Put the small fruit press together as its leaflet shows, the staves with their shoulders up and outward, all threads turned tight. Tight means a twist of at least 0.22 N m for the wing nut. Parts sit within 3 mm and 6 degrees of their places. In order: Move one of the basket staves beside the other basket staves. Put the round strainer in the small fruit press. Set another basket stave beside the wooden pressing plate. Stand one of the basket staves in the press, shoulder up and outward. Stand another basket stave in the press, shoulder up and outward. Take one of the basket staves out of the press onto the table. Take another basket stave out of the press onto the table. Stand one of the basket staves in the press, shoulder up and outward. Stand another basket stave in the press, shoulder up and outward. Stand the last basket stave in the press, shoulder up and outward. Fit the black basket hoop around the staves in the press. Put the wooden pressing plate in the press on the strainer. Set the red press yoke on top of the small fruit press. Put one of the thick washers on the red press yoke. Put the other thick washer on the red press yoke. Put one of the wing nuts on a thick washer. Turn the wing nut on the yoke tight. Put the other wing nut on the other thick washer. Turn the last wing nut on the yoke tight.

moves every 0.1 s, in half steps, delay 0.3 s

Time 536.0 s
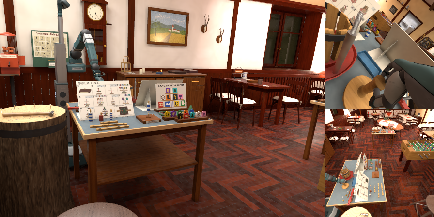C515 R369601778500600500563500422019t517522606i517569607m506543567e315476840

R527402496m500501498
R543410492500496500500
R559424493501492502500
R579438492501490502500
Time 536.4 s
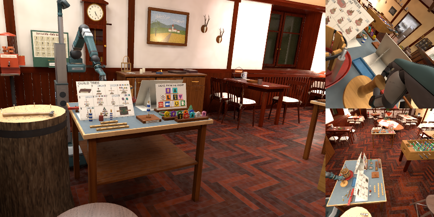C515 R371580778500600500564500423019t517522607i517569608m506543565e310465848

R593452494500488500500
R599466502499488498500
R601476515499486498500
R596478533500486500500
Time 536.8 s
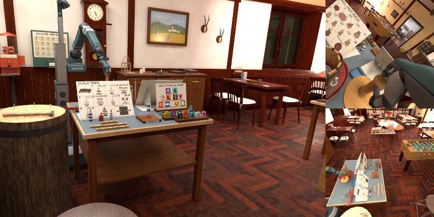C515 R385565777499600500568501427019t517522607i517569608m506544563e313466850

R585480550500486500500
R566482570499484498500
R547484586499484498500
R528488593499486498500
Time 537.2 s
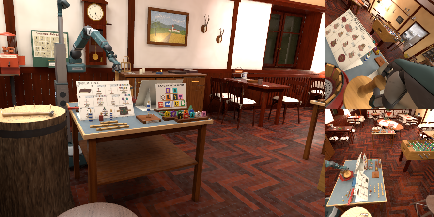C515 R406560781499600501575501434019t517522607i517569608m506544563e322472851

R516496590500486500500t499506498m500501499
R506506580500488500500
R501514564502492499500
R499516543502496499500
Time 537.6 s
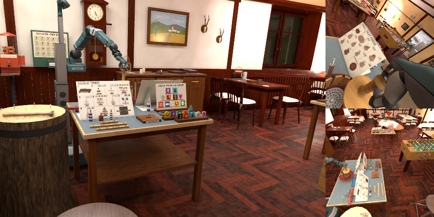C515 R414557799500600500582500443019t517522607i517569608m506545563e322467859

R500514527
R500510513501498502500
hold
R501500502
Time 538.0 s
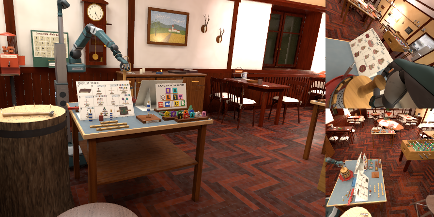C515 R414560811500600500585500448020t516523607i517569608m506545562e322465863

hold
R500500500
hold
R500502500
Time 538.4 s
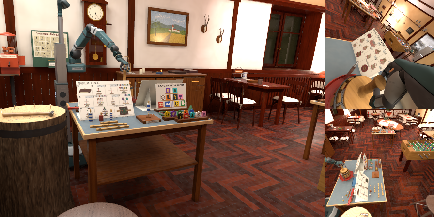C515 R414561812499600500586501449020t516523607i517569608m506545562e322465863

R503514501
R503530501
R503538501
R501542502
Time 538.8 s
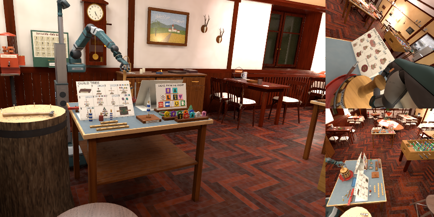C515 R414562812499600500586501449020t516523607i517569608m506545562e323466862

R500550500499500498500
R500562500
R500568500
R500570500
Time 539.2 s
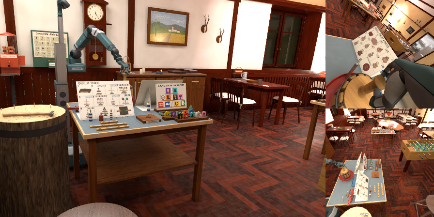C515 R415571812500600500586501449020t516523607i517569608m506545562e326469860

R498564501
R500556500
R500542500
R500528500
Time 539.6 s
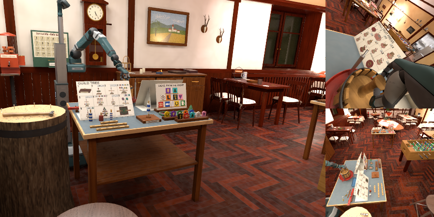C515 R415586812500600500586500449020t516523607i517569608m506545562e331477857

R498512501
hold
hold
R500500500
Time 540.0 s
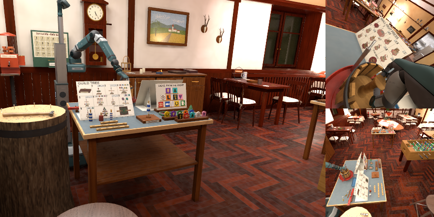C515 R415594812500600500586500449020t516523607i517569608m506545562e334480856

Rt499505498i501494498
Rt500502500i501498500
Rt500499500i500501500
Rt500496500i500503500
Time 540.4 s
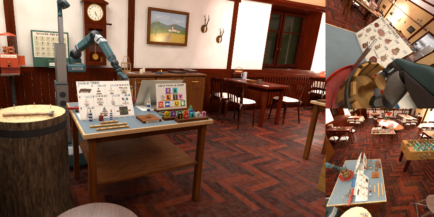C515 R415594812500600500586500449020t516523607i517569608m506545562e334480856

Rt498495500i499504499
Rt498494500i499506499m500499505
Rt500497500i499504500m500499506
Rt501499499
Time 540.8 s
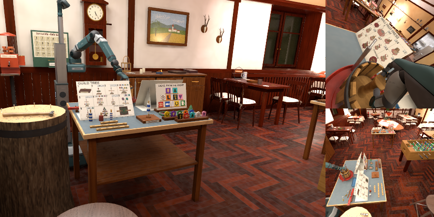C515 R415594812500600500586500449023t516520607i517572608m506545562e334480856

Rm500500506
Rt501501500m500500505
Rm500499505
hold
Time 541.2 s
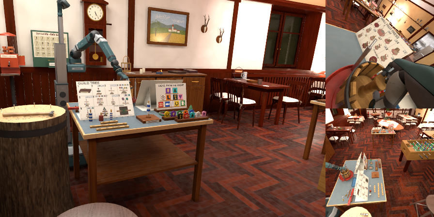C515 R415594812500600500586500449029t516517607i516577608m506544568e334480856

hold
Rt501506500i501495500m500500501
hold
Ri501495500
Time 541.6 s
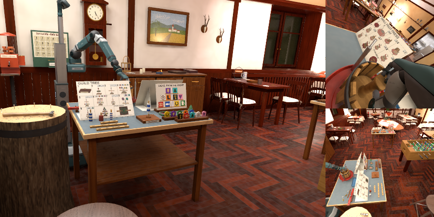C515 R415594812500600500586500449028t516517607i516577608m506543574e334480856

Ri500495500
Rt499498499i500498499
Rt499500499i500496498m500500498
Rt500504498i501495497m500500497
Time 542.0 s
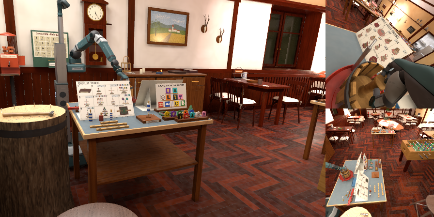C515 R415594812500600500586500449021t517522607i517572608m506543574e334480856

Rt501506498i501495498
Rt500502500i500498500m500500499
Rt500499501i500501501m500500502
Rt500501501m500500503
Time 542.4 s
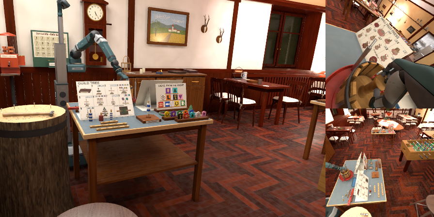C515 R415594812500600500586500449020t516522606i517570607m506544572e334480856

Rt500502500
Rt500503499i500497499
R500498500t501506498i501494498m500500497
Rt501508498i501492497
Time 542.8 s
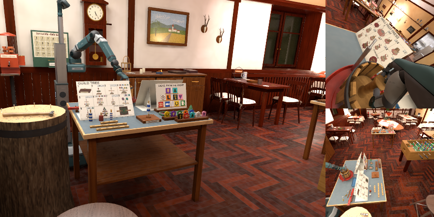C515 R415594812500600500586500449021t517521607i517572608m506543574e334480856

hold
Rm500500497
Ri501493498m500500497
Rm500500497
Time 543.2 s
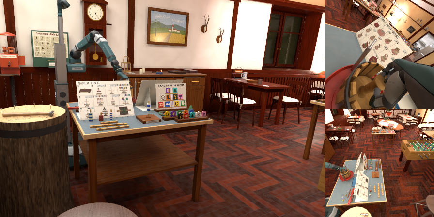C515 R415594812500600500586500449019t517523606i517570607m506544572e334480856

R498498501m500500497
R498496501
Rm500500497
hold
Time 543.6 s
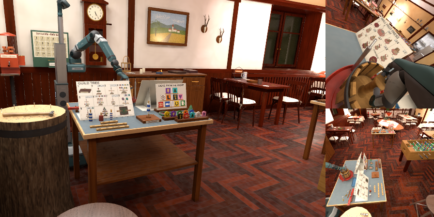C515 R415594812500600500586500449019t517523607i517571608m506544568e333480856

Ri501492497m500500497
hold
hold
R498500501m500501499
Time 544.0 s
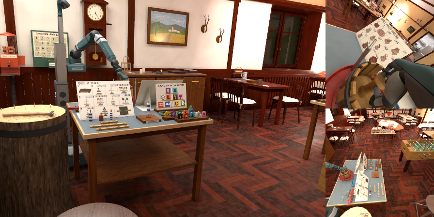C515 R414594812500600500586500449019t517523607i517571608m506544565e333480856

R499502503
R499502503
hold
hold
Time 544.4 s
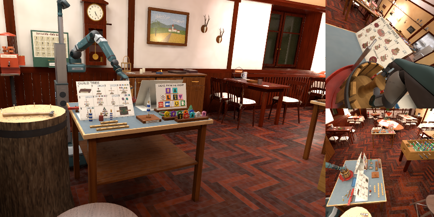C515 R414594812500600500586500449019t517523607i517570608m506544563e333480856

hold
Rt500503499i501496499
Rt500500501i500499500
Rt500498500i500502500
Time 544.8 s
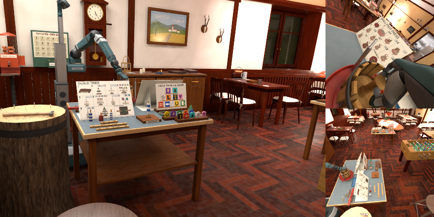C515 R414594812500600500586500449019t517523607i517570607m506545563e333480856

Rt499496500i499504500
Rt498495500i499505499
Rt499496500
Rt500498500i500502500m500499504
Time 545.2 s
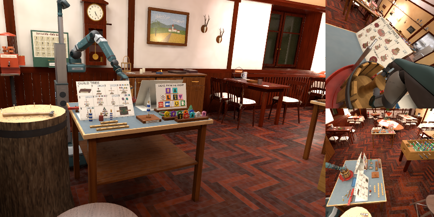C515 R414594812500600500586500449022t517521607i517572608m506545563e333480856

Rm500500506
Rm500500506
Rm500500506
Rm500500505
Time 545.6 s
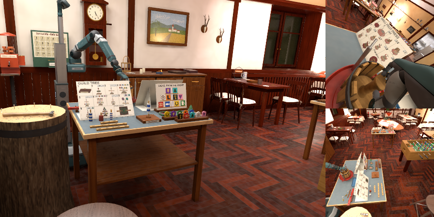C515 R414594812500600500586500449028t516517607i516576607m506544565e333480856

Rm500499504
hold
R500486500
R500460500m500500501
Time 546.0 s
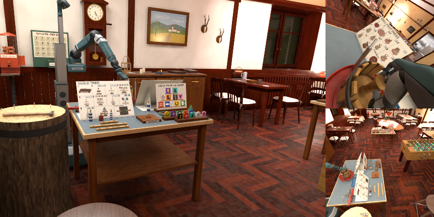C515 R414594812500600500586500449028t516517607i516576607m506544572e333480856

R500442500
R500442500
R500460500
R500482500
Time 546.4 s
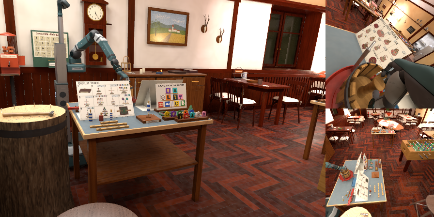C515 R414589812500600500586500449027t516517607i516576607m506543574e331476858

hold
R500500500
hold
Rt500500501i500501502m500500501
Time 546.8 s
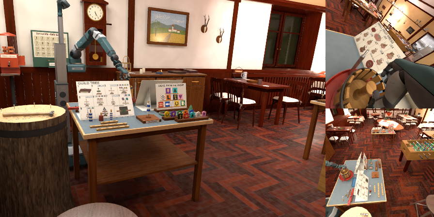C515 R414582812500600500586500449028t516517607i516576607m506543574e329473859

Rt501496507i500507510m499501511
Rt502486515i501518517m498510532
Rt499476515i502523514m498538546
Rt498476509i504518507m498560539
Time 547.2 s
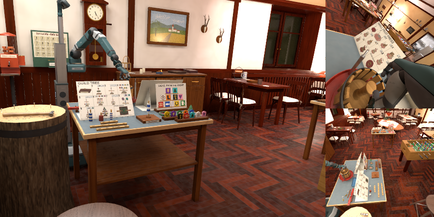C515 R414582812500600500586500449028t516517607i516577609m506543575e329473859

Rt499484502i504508501m500546521
Rt499494500i503505499m500528503
Rt500497499m500512499
Rt499498500
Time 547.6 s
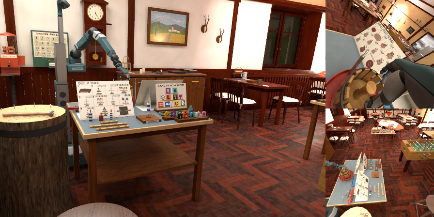C515 R414582812500600500586500449086t516493624i519602625m504586625e329473859

Rm500505500
R497500499t500501501i500499501m500500501
R478502486500504500500m500499500
R455502473500508500500t500505501i500495501m500495500
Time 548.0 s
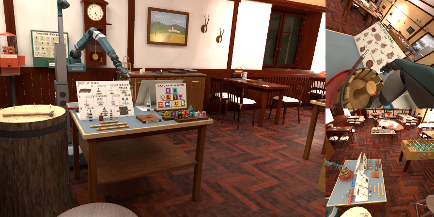C515 R414582812500600500586500449096t515488623i521605624m504605625e329473859

R434504461500512500500t500507502i500493502m500499500
R422506456500514500500t500505501i500496501m500497500
R420506450500516500500t500502501m500499500
R425506448500516500500t500504501i500497501m500497500
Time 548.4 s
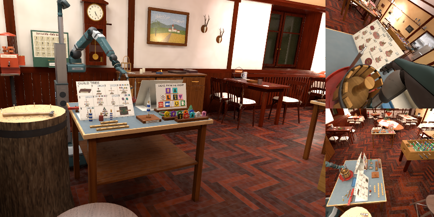C515 R408582808500600500584500445096t515490624i521602625m504603625e325471857

R429506446501516502500t500503499i500497499m500495500
R433506442501516502500t500507499i500493499m500490500
R440506436500516500500t500506499i500499499m500495500
R447508433500516500500t500502499i500497500m500495500
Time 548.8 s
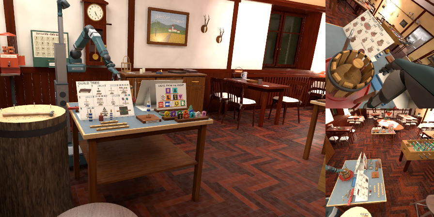C515 R392584798500600500576500436089t515496625i521598626m504601625e319468852

R454506425500514500500t500505500i500495500m500495500
R457506417498514501500t500505500i500490500
R457508412500514500500t500505500i500496500m500495500
R458508411500516500500t500505500i500495500m500495500
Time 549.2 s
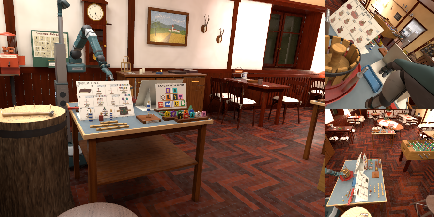C515 R380585784500600501568500427077t515502624i521594626m504593625e315470846

R455510413500514500500t500504500i500495500m500495500
R451512415498514501500t500505500i500496500m500495500
R448512417500514500500t500504500i500495500m500495500
R445514420500516500500t500504500i501495500m500495500
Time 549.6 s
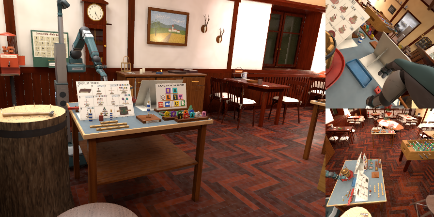C515 R372587765500600501559501420064t515508624i521586626m504587625e313476838

R441514422497516499500t500504500m500495500
R436516425497514499500t500508500i500495500m500495500
R433516428498514501500t500504500i500495500m500495500
R435516432500514500500t500504500i500495500m500495500
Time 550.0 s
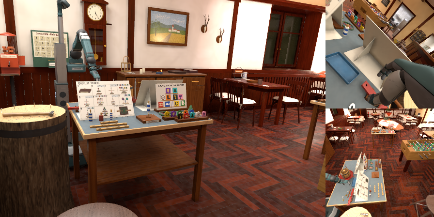C515 R362590748500600501550501413053t515512624i521580626m504581625e309483829

R448514448500512500500t500503500i500495500m500495500
R463510465t500504500i500496500m500495500
R477504480498504501500t500504500i500497500
R488500488t500501500m500499500
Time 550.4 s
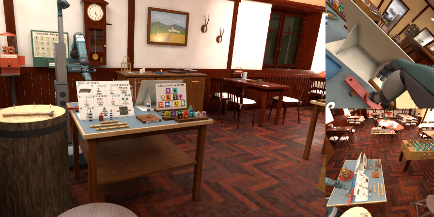C515 R349593732500600501541501409042t515518624i521574626m504575625e304490822

R493502495t500505499i500496499m500498499
Rt500501500i500498500m500499500
R498500501t500506499i500496499m500497499
Rt500501500i500501500m500500501
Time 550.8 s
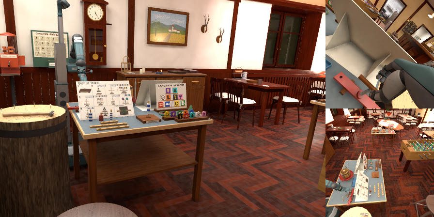C515 R345594728500600500538501408034t516521624i521570625m504571625e302492821

Rt499500500i500502500m500501500
hold
R500502500
R500516500t500499500
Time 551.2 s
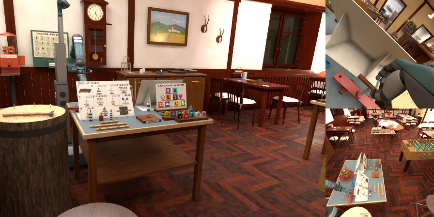C515 R344594728500600500538500408028t516525624i521568625m504569625e302492821

R498534501
R497540499
R497536499
R498522501
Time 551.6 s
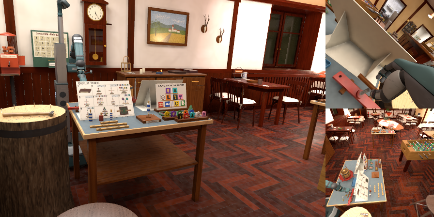C515 R344597728500600500538501408032t515524624i521570625m504571625e303494820

hold
R500502500
R500500500t500504500i500496500m500496500
hold
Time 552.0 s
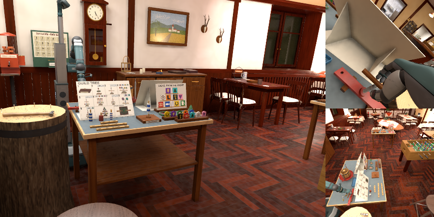C515 R344603728500600500538500408032t515523624i521570625m504571625e303497819

Ri500496500m500496500
Rt500503500i500496500m500496500
Rt500503500i500496500m500496500
Ri500496500m500496500
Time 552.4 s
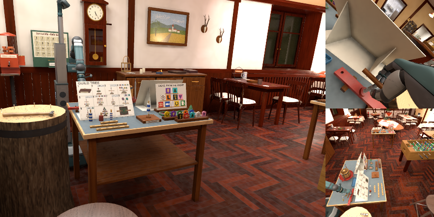C515 R344603728500600500538500408026t515526624i521567625m504567625e303497819

Rt500503500i500496500m500496500
Rt500503500i500496500m500496500
Rt500503500i500496500m500496500
Rt500498500i499500500m500495500
